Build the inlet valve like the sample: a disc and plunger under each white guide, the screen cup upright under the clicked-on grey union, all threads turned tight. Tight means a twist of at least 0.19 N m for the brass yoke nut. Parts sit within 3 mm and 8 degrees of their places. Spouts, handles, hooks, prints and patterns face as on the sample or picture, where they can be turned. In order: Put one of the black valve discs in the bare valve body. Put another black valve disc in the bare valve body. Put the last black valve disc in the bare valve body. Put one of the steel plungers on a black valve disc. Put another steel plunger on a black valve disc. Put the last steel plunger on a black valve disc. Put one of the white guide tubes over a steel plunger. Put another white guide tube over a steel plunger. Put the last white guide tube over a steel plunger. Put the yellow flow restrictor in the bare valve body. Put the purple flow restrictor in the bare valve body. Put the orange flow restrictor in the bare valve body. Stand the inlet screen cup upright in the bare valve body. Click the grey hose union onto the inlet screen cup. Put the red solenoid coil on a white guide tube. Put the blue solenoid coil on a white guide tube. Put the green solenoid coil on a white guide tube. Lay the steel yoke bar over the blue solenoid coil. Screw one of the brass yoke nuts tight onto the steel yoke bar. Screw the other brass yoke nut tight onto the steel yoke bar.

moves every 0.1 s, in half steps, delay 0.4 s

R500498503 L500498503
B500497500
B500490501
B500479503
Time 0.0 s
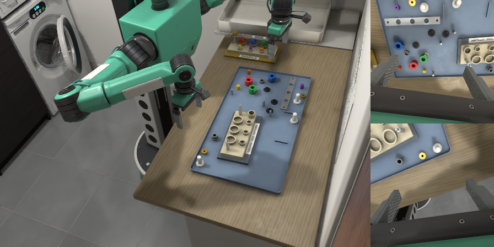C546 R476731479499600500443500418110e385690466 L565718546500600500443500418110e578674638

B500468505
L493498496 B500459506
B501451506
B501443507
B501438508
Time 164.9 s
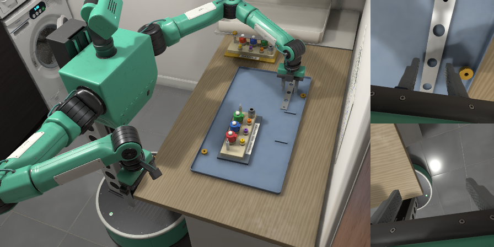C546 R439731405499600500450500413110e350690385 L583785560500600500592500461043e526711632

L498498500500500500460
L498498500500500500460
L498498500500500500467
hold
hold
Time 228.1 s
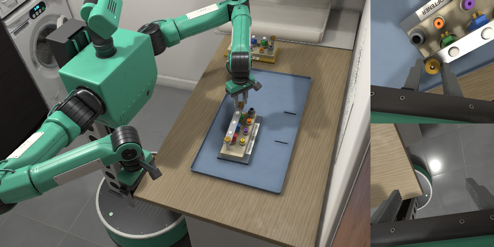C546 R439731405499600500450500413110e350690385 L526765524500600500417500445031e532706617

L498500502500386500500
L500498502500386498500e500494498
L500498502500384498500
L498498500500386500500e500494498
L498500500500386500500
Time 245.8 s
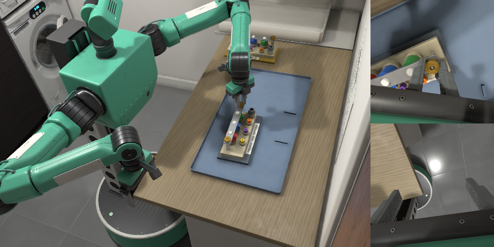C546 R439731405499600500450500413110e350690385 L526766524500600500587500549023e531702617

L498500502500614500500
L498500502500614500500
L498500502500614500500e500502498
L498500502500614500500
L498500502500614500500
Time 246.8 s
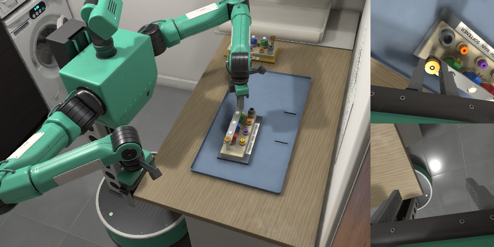C546 R439731405499600500450500413110e350690385 L525766524500600500499500400023e532705617

L500500502500544500500
L498498502500516500500
L498498502
hold
L498498502500502500510
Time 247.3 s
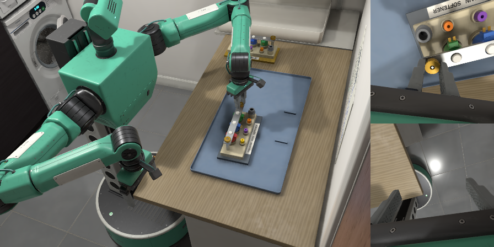C546 R439731405499600500450500413110e350690385 L525766524500600500425500434024e532706617

L498498502500502500508
hold
hold
hold
L500488502
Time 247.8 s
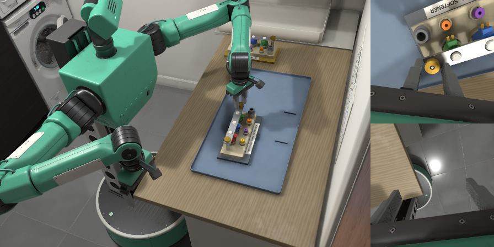C546 R439731405499600500450500413110e350690385 L525766524500600501423500437032e532707617

L500474504e498484500
L502452510500496500500e494472508
L506434518500492500500
L510428530500482500500
L514432540500472500529
L517440546500466500500
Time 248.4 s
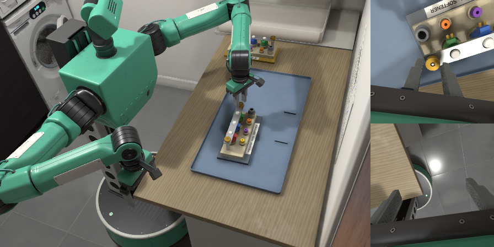C546 R439731405499600500450500413110e350690385 L525762524500600501423500437031e532705617

L519446552500466500500
L519452556500466500500
L519454556500468498500
L519458554500472498500
L517464548500476500500e480492534
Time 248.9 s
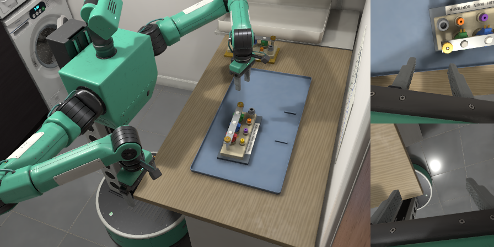C546 R439731405499600500450500413110e350690385 L529745533500600500438500421060e528699625

L514476536500486500500
L508488524502494500500
L504498514
L502500506500500500500
hold
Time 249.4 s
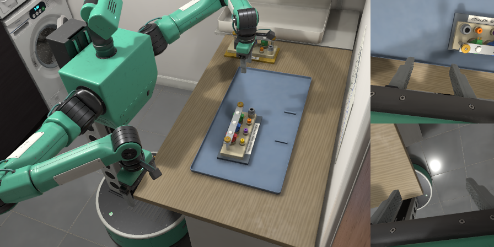C546 R439731405499600500450500413110e350690385 L535734547500600500461500408060e522698637

hold
hold
hold
hold
hold
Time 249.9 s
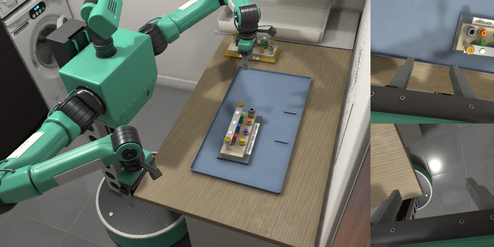C546 R439731405499600500450500413110e350690385 L536733549500600500462500407060e520698639

hold
hold
hold
hold
hold
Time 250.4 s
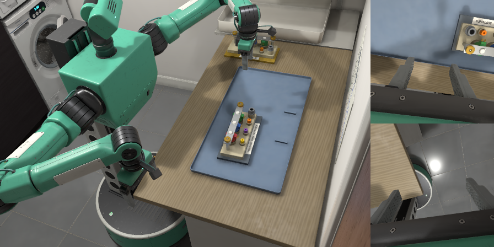C546 R439731405499600500450500413110e350690385 L536733549500600500462500407060e520698639

hold
hold
hold
hold
hold
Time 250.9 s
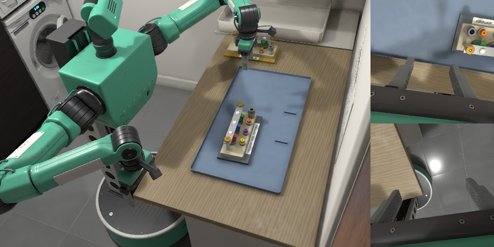C546 R439731405499600500450500413110e350690385 L536733549500600500462500408060e520698639

done
